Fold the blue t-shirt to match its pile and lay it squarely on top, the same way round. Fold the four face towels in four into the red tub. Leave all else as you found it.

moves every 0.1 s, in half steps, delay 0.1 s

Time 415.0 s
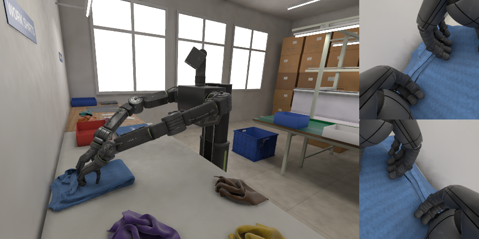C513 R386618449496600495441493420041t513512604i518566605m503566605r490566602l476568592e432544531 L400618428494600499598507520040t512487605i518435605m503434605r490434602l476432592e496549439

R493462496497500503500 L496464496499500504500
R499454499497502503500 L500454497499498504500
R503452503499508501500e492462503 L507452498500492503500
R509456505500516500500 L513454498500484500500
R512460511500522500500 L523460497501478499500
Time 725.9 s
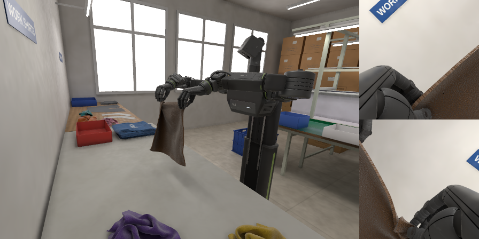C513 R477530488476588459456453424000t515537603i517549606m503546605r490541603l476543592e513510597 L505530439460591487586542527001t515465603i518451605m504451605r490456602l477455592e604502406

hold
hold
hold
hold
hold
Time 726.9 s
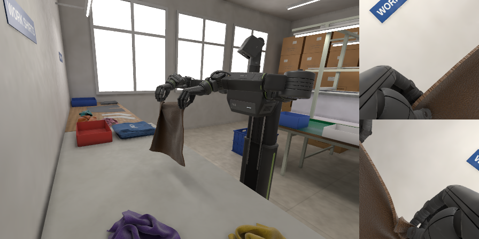C513 R477530488476588459456453424000t515537603i517549606m503546605r490541603l476543592e513510597 L505530439460591487586542527001t515465603i518451605m504451605r490456602l477455592e604502406

hold
hold
hold
R514518503 L497480511500504503500
R524538504499500501500 L491460524499508507500
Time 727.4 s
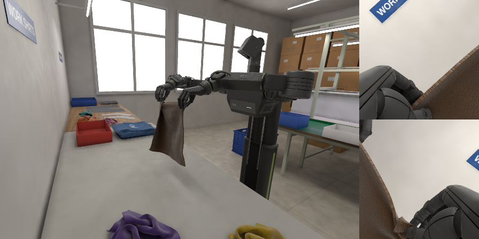C513 R477531488476588459456453424000t515537603i517549606m503546605r490541603l476543592e513510597 L504530439459590487586543527001t515465603i518451605m504451605r490456602l477455592e604502406

R533554506 L484444534497512509500
R535558506496500502500 L482438539496512510500e482472513
R535560506496500502500t499510496i500490496m501498499r499503500l500502500 L482438539496512510500
R538562509494500503500t498501500i500495498m501501500r500506500l500505500 L484440537499512510500t500484493
R542566532492504506500t497488501i500505499m500508500r500511500l500512500 L489458529499508507500
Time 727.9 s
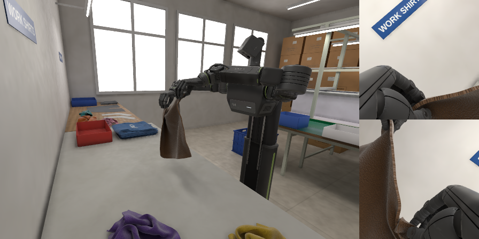C513 R483542489475587457456450425000t516537603i518550606m503547605r489543602l476545592e514517600 L500518447453587489585548519001t515465603i518451605m504451605r490456602l477455592e601497409

R545568557487506507500t497492501i500499499m500503500r500507500l500506500 L493474521
R547570575485510510500t497486501i500505499m500508500r500507499l500506500 L496490516500502503500
R548568582485510510500t499495501i500502500m500502501r500504500l501503500 L496496513
R548562571483510512500t500492500i500507500m500507500r500509500l500507500 L497498511
R545552557483510509500t500490500i500511500m500510500r500512500l499513500 Lr500501500
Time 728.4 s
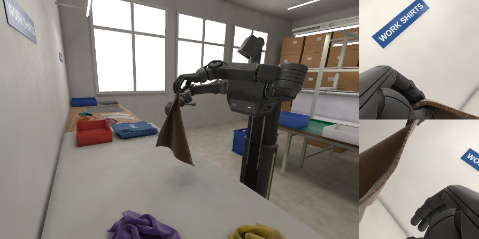C513 R492556503466580451455440433018t512524605i518554605m503554606r490554602l477555592e524527614 L498515450451586490585550517001t515464603i518451605m504451605r490456602l477455592e599496410

R540542539480514500500t500489500i500512500m500511500r500512500l500513500e533522532
R536534526474518489500i500508500m500508500
R533528521471522481500
R531526516470524477500 L503498500
R531524516468524475500
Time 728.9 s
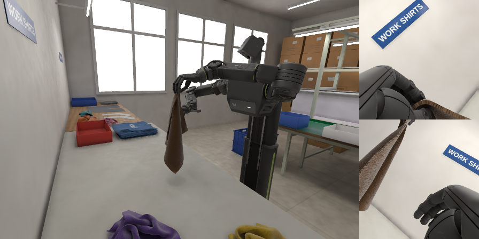C513 R499564509465573441441434453040t512513605i518565605m503565605r490566602l477568592e530531620 L498515451451586490585550517001t515464603i518451605m504451605r490457602l477455592e598496410

R530524515468524475500
R530522515468524475500
R530522512470524474500
R529520511470524474500
R528522508470524474500
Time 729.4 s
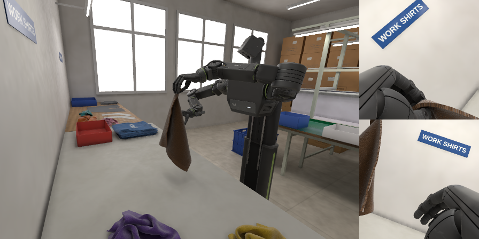C513 R504568511466566433425438477040t512513605i518565605m503565605r490566602l477568592e533537620 L498515451451586490585550517001t515464603i518451605m504451605r490457602l477455592e598496410

R530520506471524475500
R528520505470526477500e505540483
R528518502470524477500
R528516499468524475500
R530516495470524474500
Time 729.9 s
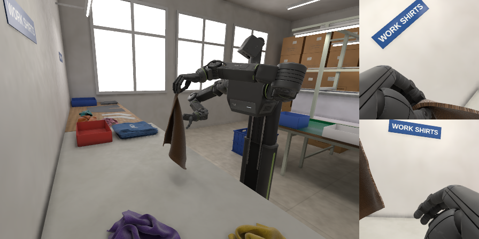C513 R510572512465556425413450503040t512513605i518565605m503565605r490566602l477568592e534545617 L498515451451586490585550517001t515464603i518451605m504451605r490457602l477455592e598496410

R530514492470524474500
R528514488471524475500e528570471
R528512485471524475500e538578470
R528510482470526474500e550584465
R528508480468526475500e556584459
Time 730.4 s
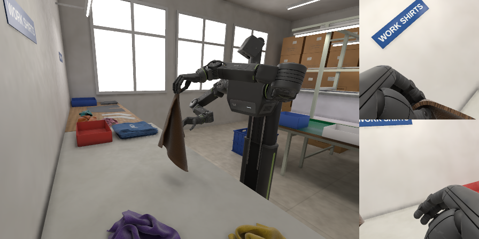C513 R515574509461545420409472529040t512513605i518565605m503565605r490566602l477568592e540559611 L498515451451586490585550517001t515464603i518451605m504451605r490457602l477455592e598496410

R529508475468526475500e563584452
R529506470470524477500e568586446 L503500500
R530504465468524475500e584588439
R529502464470522477500e592582436
R521502476480518483500e574558449
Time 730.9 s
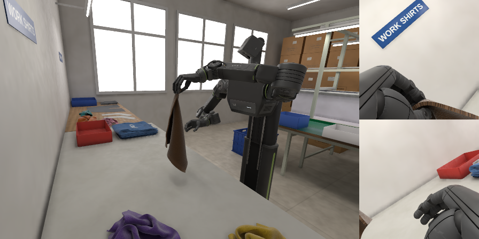C513 R521575502454535419412496548040t512513605i518565605m503565605r490566602l477568592e555576601 L498515450451586490585550517001t515464603i518451605m504451605r490457602l477455592e598496410

hold
R506500497497504497500
hold
hold
hold
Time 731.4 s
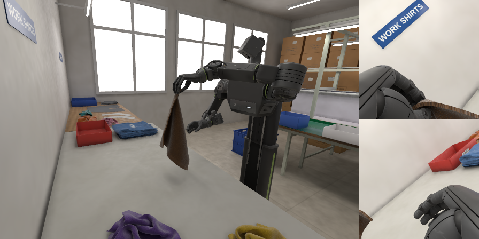C513 R521575501452534419414500551040t512513605i518565605m503565605r490566602l477568592e561580597 L498515450451586490585550517001t515464603i518451605m504451605r490457602l477455592e598496410

hold
hold
hold
hold
hold
